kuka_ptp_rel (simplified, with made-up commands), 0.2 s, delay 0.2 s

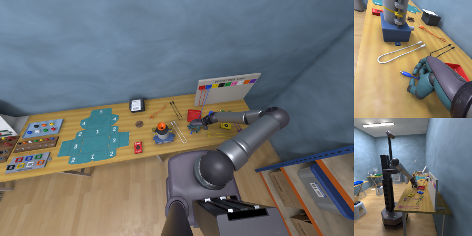R joints 61 89 41 97 -22 27 -76, 407 -25 1, -27 18 -94, 56 83 0, 4, tips 18 33 106, 18 61 107, 6 44 74, -10 40 65, -21 39 59. Torso joints 791. Base. Camera 10 145 901, 51 -5 -86, -10 -99 0

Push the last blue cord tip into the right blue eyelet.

PTP_REL {A1 -0.04, A2 0.01, A3 0.01, A4 -0.06, A5 0.02, A6 0.04, A7 0.01}
GRIP(4.5)
SET_thumb({thumb_x -0.3, thumb_y 2.4, thumb_z 0.1})
SET_index({index_x 0.2, index_y -2.1, index_z 0.3})
